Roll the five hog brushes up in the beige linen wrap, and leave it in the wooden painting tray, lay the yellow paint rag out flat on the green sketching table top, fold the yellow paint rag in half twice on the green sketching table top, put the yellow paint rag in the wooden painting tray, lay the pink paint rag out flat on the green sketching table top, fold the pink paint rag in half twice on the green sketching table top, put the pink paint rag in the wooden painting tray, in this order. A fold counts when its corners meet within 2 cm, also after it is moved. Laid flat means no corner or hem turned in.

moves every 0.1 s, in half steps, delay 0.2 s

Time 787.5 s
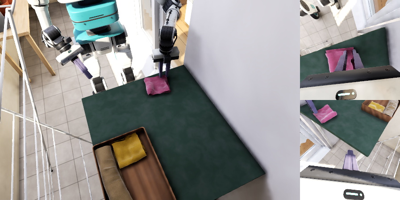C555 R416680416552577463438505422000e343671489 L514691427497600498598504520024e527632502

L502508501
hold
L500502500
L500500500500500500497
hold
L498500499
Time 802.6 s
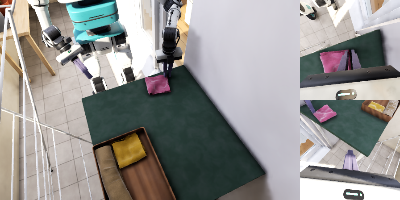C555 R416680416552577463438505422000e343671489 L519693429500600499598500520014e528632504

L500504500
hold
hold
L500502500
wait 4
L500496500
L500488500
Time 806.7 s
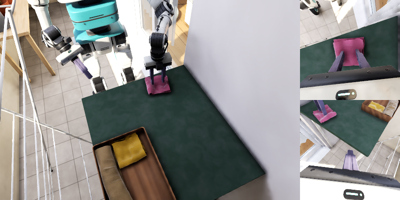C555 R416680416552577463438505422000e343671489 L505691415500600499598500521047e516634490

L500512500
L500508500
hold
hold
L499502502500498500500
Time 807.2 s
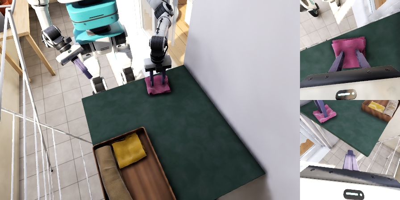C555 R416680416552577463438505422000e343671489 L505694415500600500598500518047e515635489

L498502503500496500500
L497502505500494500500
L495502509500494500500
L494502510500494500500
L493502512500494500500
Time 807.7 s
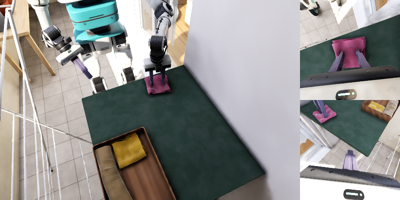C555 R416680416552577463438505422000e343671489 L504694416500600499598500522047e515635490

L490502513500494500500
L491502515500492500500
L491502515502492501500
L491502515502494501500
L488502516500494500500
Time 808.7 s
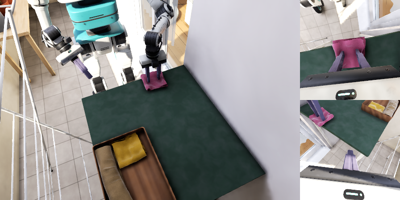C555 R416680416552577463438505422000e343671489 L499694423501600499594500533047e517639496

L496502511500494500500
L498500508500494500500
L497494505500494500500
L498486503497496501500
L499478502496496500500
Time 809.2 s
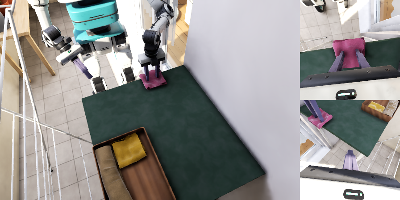C555 R416680416552577463438505422000e343671489 L498694426501600499592500538047e517641498

L499476502497496498500e512490503
Le510488499
L500496500
hold
hold
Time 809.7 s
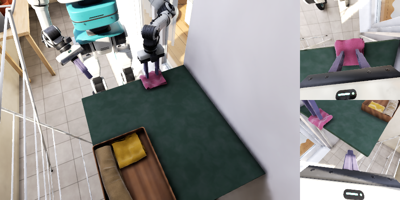C555 R416680416552577463438505422000e343671489 L498690427502600497591500541047e519639498

L500496500496492500500
L499494502491486499500
L498494503488484500500
L500496504487484499500
L498494503487484499500
L498492503489484498500
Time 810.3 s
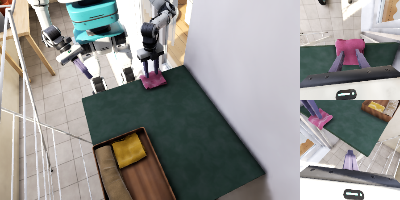C555 R416680416552577463438505422000e343671489 L497689427502600491587502549047e520641501

L500492504489484498500
L499492506489486498500
L497492505488486500500
L499492506488484500500
L499492506489484498500
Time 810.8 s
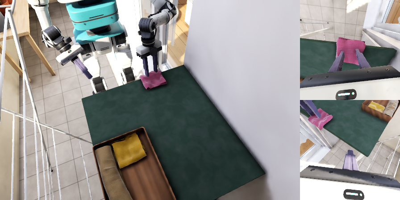C555 R416680416552577463438505422000e343671489 L497686428506598481579507561047e522643507

L498494508489484498500
L498494508489484498500
L499496506489484498500
L499496506488486500500
L498498508488486500500
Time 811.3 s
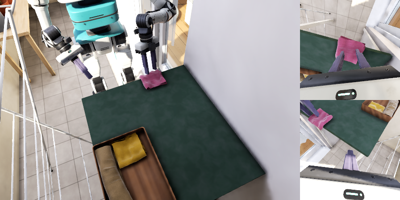C555 R416680416552577463438505422000e343671489 L496685430510595471569514571047e522646512

L498498508487484502500
L496500507486484503500
L498500508488486505500
L498500508487486506500
L496502507487484506500
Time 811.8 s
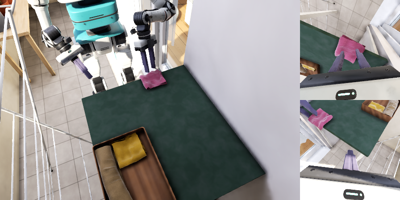C555 R416680416552577463438505422000e343671489 L496684432514591462558524578047e522648519

L497504510485484505500
L497502510485486505500
L497502510488486505500
L497504510488484505500e487516530
L497504510485484505500e487516534
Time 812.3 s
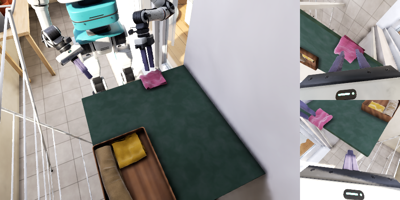C555 R416680416552577463438505422000e343671489 L495684435516586452545537581047e521651527

L498504511485486505500e490512533
L499504509487486506500
L498506508487484506500
L498506508487484506500
L497504510485486505500
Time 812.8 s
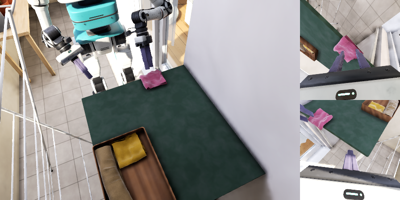C555 R416680416552577463438505422000e343671489 L494685437519581444531549581047e518655536

L499504509486486503500
L499506506488484505500
L498506503487484506500
L500504504485484505500
L500504504485486505500
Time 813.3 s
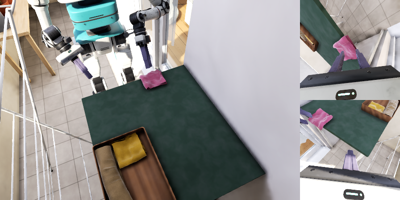C555 R416680416552577463438505422000e343671489 L494687440524574437516561578047e514657544

L499508506484486507500
L499512506482486510500
L498514503481486512500
L499514502481486512500
L499514502481486512500
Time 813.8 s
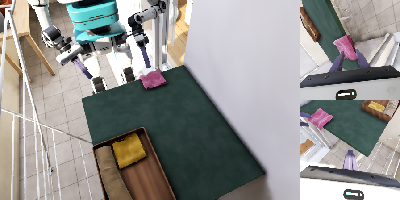C555 R416680416552577463438505422000e343671489 L493688441528567431503571570047e509659553

L499514502480486509500
L499512502480486509500
L501508503482488510500
L501504503489492507500
L500502500
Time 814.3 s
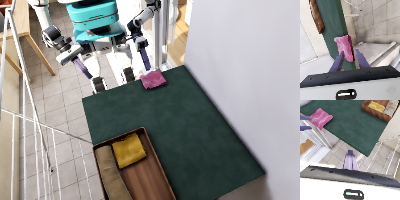C555 R416680416552577463438505422000e343671489 L493693441531556423484583554047e501661562

hold
hold
L504508493
L508514486
L511516481
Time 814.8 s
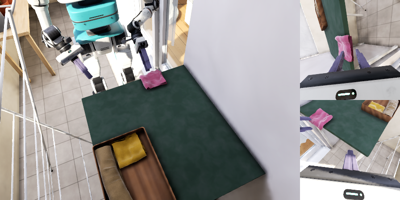C555 R416680416552577463438505422000e343671489 L493693441532553421480585549047e499661564

L511514481
L511508478
L509502477
L510502476
L509502477
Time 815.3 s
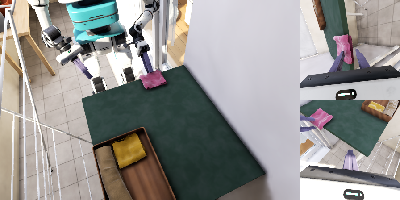C555 R416680416552577463438505422000e343671489 L496697437532553421480585549047e500662560

L508500482
L505500487500500500495
L503500495
L500498500500500500488
L498496503
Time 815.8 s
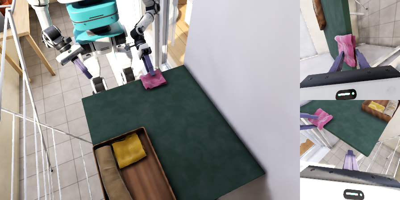C555 R416680416552577463438505422000e343671489 L498697431532553422480585549047e500664555

L498494503500500500494
L500494504
L500494504500500500492
L498494503500500500493
L498494503500500500494
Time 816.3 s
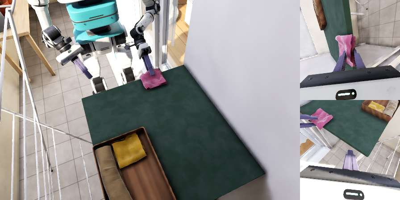C555 R416680416552577463438505422000e343671489 L498696432532553422480585549029e501663556

L498496503
L498498503500500500490
L498500503500500500490
L500500504500500500494
L499502502500500500494
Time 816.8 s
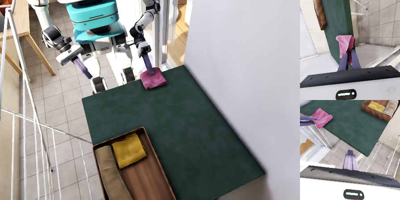C555 R416680416552577463438505422000e343671489 L497694433532553422479585549012e501663556

L499502502500500500495
hold
hold
hold
hold
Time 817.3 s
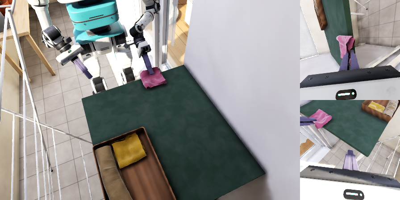C555 R416680416552577463438505422000e343671489 L497695433532553421480585549006e501663557

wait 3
L501494498502500501500
L500486496
L502478492503500502500
L503476490
L506474490503500499500
L506472490503500499500
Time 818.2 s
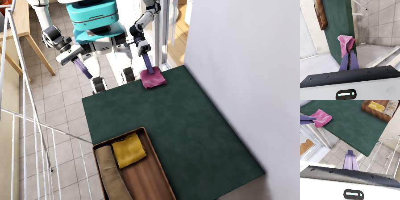C555 R416680416552577463438505422000e343671489 L497692432532554422479584550006e502663555

L504468486503500502500
L503466483
L503464483502500501500
L504462481
L503460479502500501500
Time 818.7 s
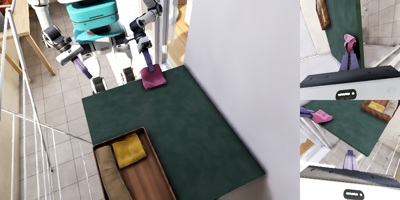C555 R416680416552577463438505422000e343671489 L498684429531557424478582552006e504663549

L503460476
L502462473502500501500
L502464473502500501500
L501466470
L501468468
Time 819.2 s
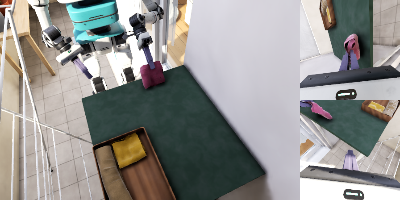C555 R416680416552577463438505422000e343671489 L499674424531558424478582553006e506663538

L498468464498500499500
L496468463
L492470458498500499500
L491472457498500499500
L492472455
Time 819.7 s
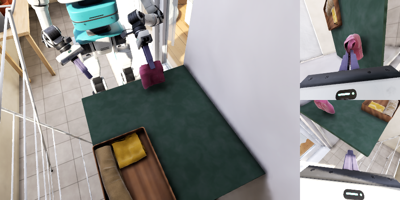C555 R416680416552577463438504422000e343671489 L499664414531558424478582553006e505662524

L492476455497500501500
L490480454
L487484455497500498500
L484488453497500498500
L485490451494500499500
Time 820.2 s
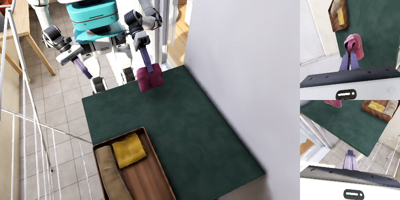C555 R416680416552577463438504422000e343671489 L497658403531557424478582552006e502660510

L481490449
L478490447495500497500
L474490445495500497500
L473492444494502499500
L473492444494502499500
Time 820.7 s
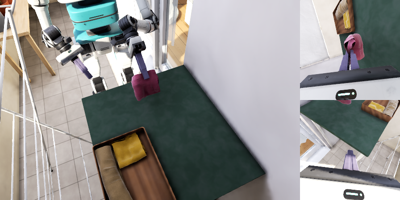C555 R416680416552577463438504422000e343671489 L492655388533553422479585549006e496657499

L474494445494500499500
L473494447495500497500
L472494449495500497500
L475496452494500499500
L476498453494502499500
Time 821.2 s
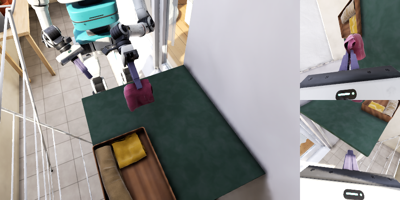C555 R416680416552577463438504422000e343671489 L484653372534548419481588545006e489652489

L480498456
L481498458497500498500
L481500458494500499500
L482498459494500499500
L483500462497500498500
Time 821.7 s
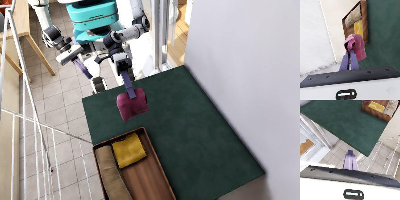C555 R416680416552577463438504422000e343671489 L478652359534544417483590541006e482647481

L483500462497500498500
L484500465496502500500
L486500469496502500500
L489500472495500497500
L488500477
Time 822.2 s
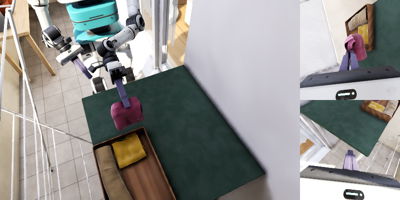C555 R416680416552577463438505422000e343671489 L473652349535540415484592537006e476640475

L494498487
L498498496497500501500
hold
L502502501500500500500
hold
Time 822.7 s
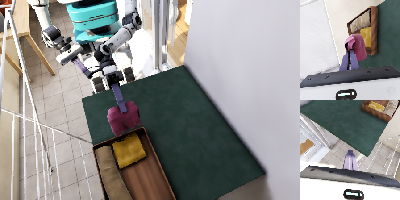C555 R416680416552577463438505422000e343671489 L471652344535537414485593534006e473637472

hold
hold
hold
hold
hold
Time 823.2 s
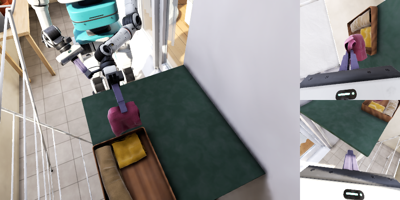C555 R416680416552577463438505422000e343671489 L471652344535538414485593534006e473637472

hold
Le509492496
Le520486493
hold
hold
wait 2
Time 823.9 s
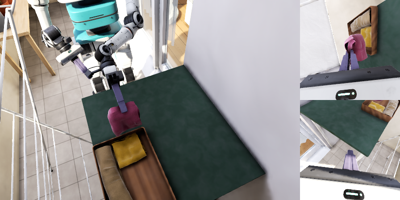C555 R416680416552577463438505422000e343671489 L471652344535537414485593534006e475635471

B502500500
B511500500
B523500500
B536500500
B546500500
